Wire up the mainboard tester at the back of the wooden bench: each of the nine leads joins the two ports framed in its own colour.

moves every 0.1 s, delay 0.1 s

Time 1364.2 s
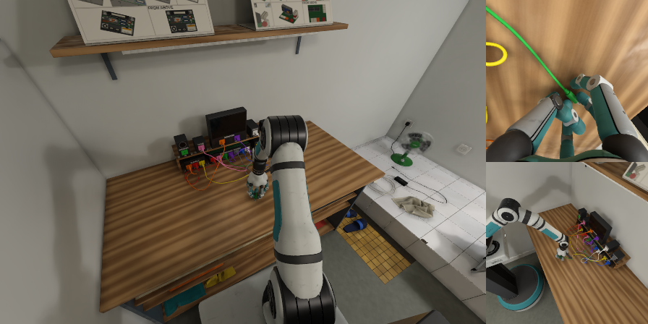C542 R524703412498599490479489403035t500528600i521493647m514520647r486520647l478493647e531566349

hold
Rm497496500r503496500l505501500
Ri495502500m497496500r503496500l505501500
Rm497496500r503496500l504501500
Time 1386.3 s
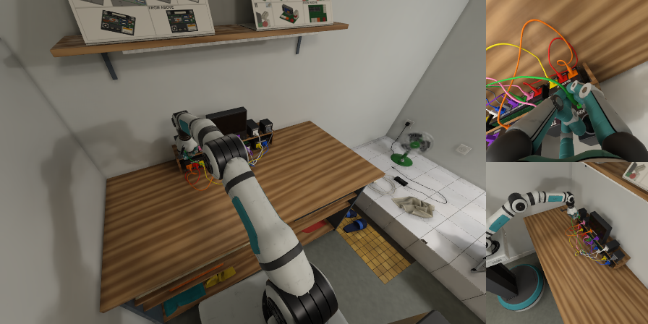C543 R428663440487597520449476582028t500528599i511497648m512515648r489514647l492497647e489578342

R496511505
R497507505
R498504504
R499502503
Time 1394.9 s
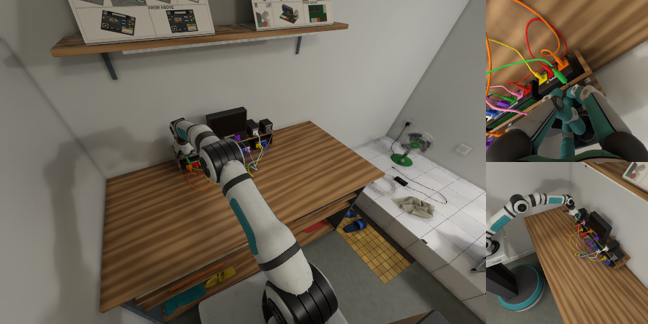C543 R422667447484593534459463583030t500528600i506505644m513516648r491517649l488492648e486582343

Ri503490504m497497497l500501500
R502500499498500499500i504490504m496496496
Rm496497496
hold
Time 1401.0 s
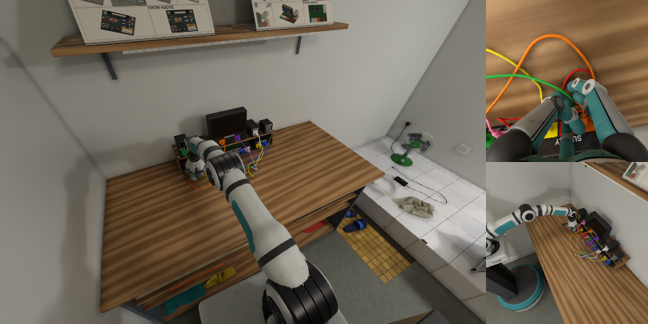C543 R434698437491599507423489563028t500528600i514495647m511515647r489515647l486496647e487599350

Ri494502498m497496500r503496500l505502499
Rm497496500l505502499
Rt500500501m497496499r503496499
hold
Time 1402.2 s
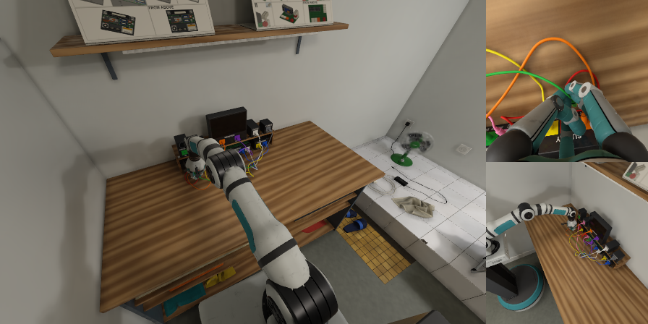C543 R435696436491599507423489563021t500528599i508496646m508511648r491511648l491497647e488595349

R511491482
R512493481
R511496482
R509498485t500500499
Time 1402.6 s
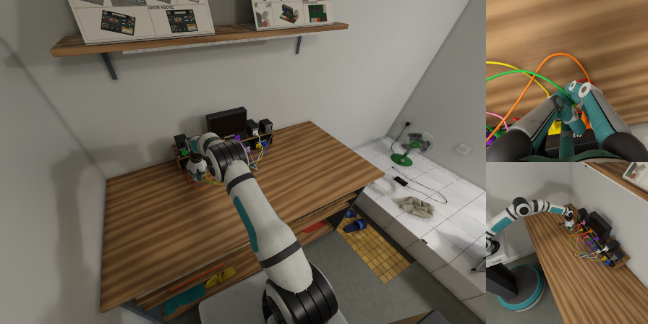C543 R438693429491599507423489563021t500528600i508496646m508511648r491511648l491497647e489583346

R507499490
R504499495
hold
Rt500500501
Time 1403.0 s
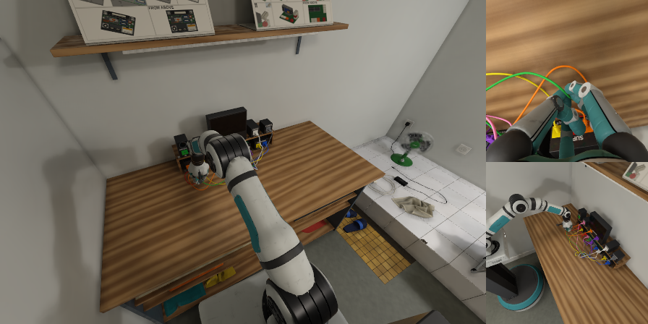C543 R441693425491599507423489563021t500528599i508496646m508511648r491511648l491497647e491578344

hold
R503498498
R505498495
R509498491
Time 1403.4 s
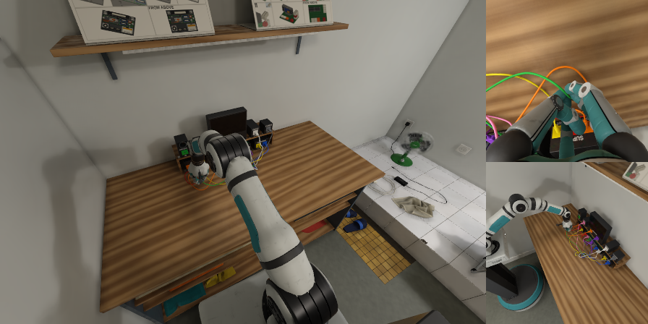C543 R442693424491599507423489563021t500528600i508496646m508511648r491511648l491497647e491578344

R514498486t500500499
R517499483
R518501481
R517503483
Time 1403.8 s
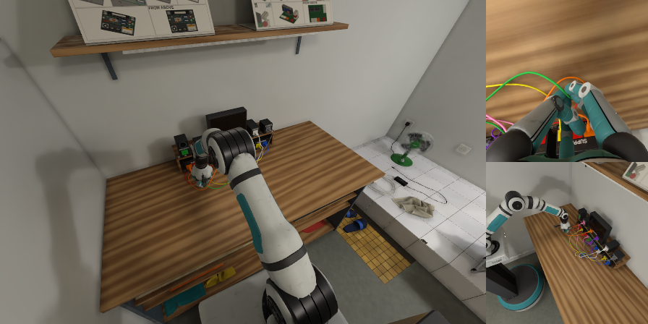C543 R446693419491599507423489563021t500528599i508496646m508510648r491511648l491497647e493572342

R515505485
R512507489t500500501
R509509492
R506507495
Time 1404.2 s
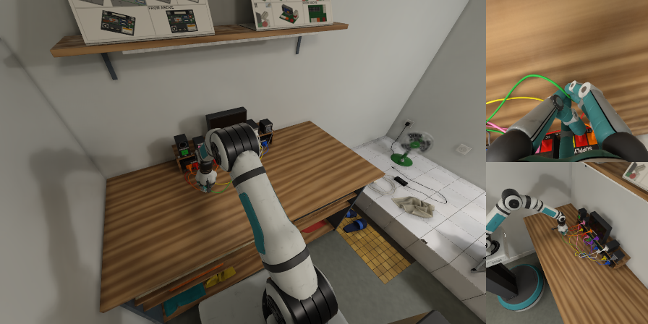C543 R452695413491599507423489563021t500528599i508496646m508510648r491511648l491497647e495568340

hold
Rt500500499
hold
hold
Rm503504500r498504500
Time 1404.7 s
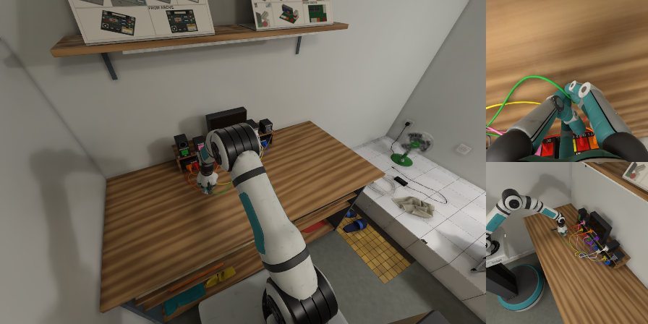C543 R453697412491599507423489563021t500528600i508496646m508510648r491511648l491497647e496568340

Rt500500501
Rm502504500r498504500
Rm502504500r497504500
Rm503504500r497504500
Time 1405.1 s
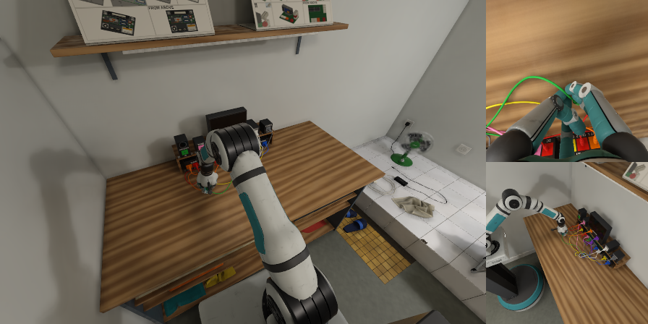C543 R453697412491599507423489563026t500528600i508497646m510514648r490514648l491498647e496568340

Rm503504500r497504500
Rt500500499m503504500r497504500
Rm503504499r497504499
Rm501502499r499502499
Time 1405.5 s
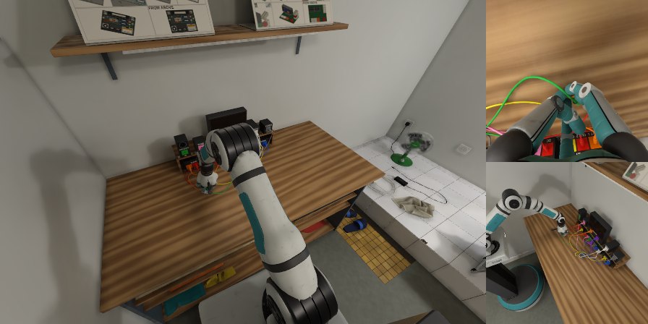C543 R453697412491599507423489563033t500528600i508497646m513518648r487518648l491498647e495568340

hold
hold
R502503499499500498500t500500501
R502506499498500497500
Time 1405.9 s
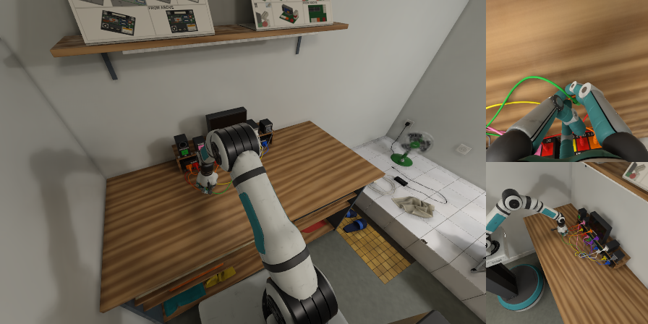C543 R453697412492599507423489563035t500528599i508497646m514520647r486520647l491498647e495568340

R501508499498500497500
R502507499498500498500
R502505498498500498500t500500499
R502504498
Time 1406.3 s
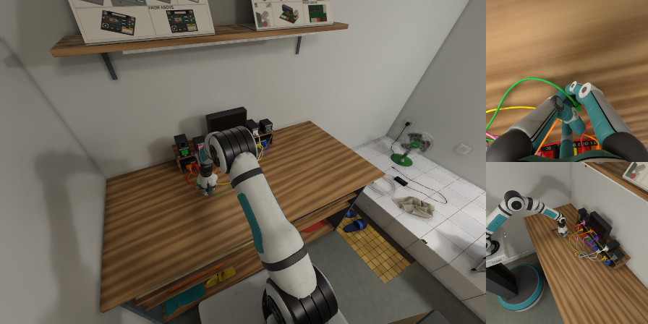C543 R454701411496600503423495563035t500528600i508497646m514520647r486520647l491498647e494571341

hold
Rl503500498
Rt500500501l505500497
R501499500l507500496
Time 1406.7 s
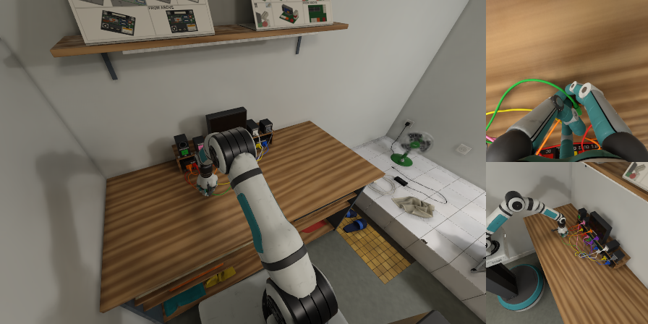C543 R454702411497600503423496563035t500528599i508498646m514520647r486520647l492498647e494572342

Rl507500496
Rl504500498
Rl503500499
Rt500500499l502500499
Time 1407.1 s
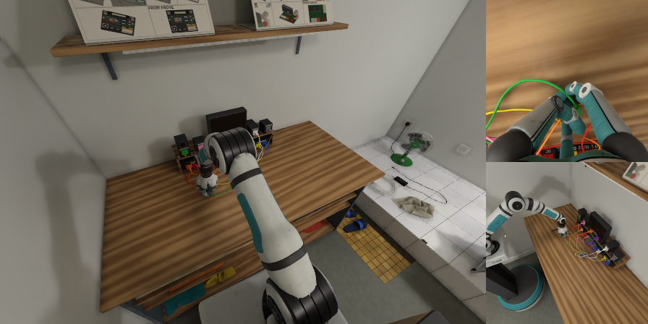C543 R454702411497600503423496563035t500528600i508498646m514520647r486520647l492498646e494572342

Ri505498501l496498501
hold
Rl496498501
Ri505499501l496498501
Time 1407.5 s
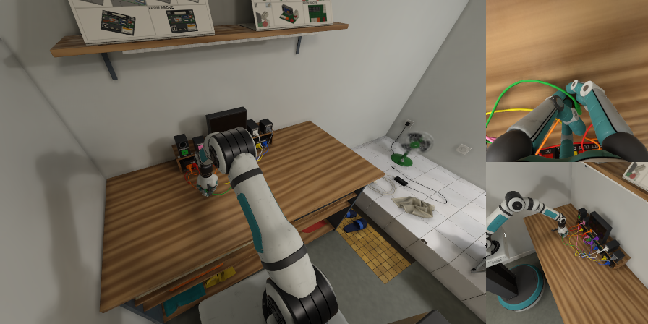C543 R454702411497600503423496563036t500528599i511496647m514520647r486520647l490497647e494572342

Rt500500501i503499500l496498501
Rl496498500
Rl496498501
Rl495498500
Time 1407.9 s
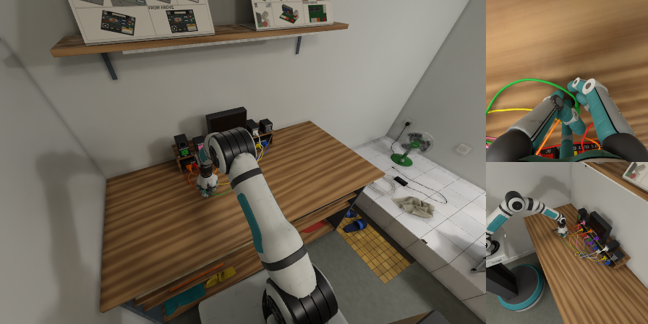C543 R454702411497600503423496563035t500528600i515495647m514520647r486520647l486495647e494572342

Rt500500499l495498500
Rl495499500
Rl499500500
Ri501500500l502501500
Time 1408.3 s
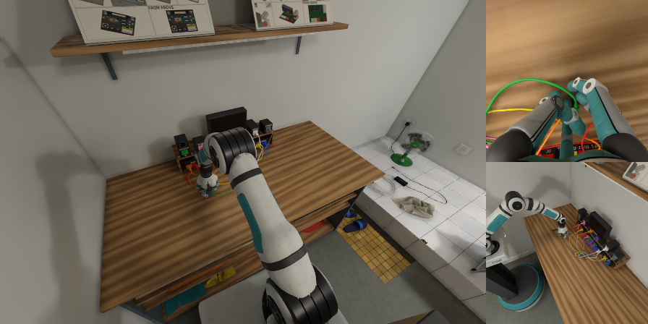C543 R454702411497600503423496563036t500528599i515495647m514520647r486520647l482494647e494572342

hold
R501497500t500500501l504502500
R500492500l505502500
R499488501500503500500l502501500
R497487502500507500500l500500499
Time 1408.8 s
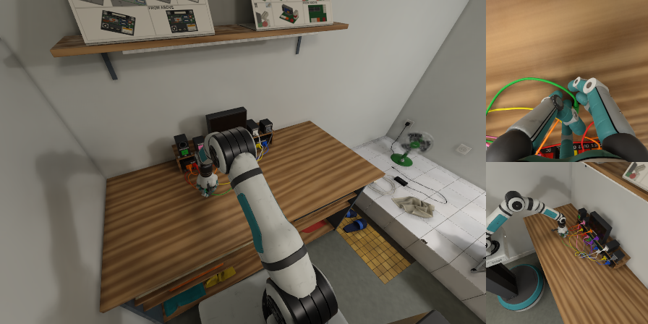C543 R454701411497600503423496563036t500528600i516495647m514520647r486520647l485495647e494571341

R494489503500509500500t500500499l498499500
R492493504499510499500
R492497505499510499500
R491499506500510500500
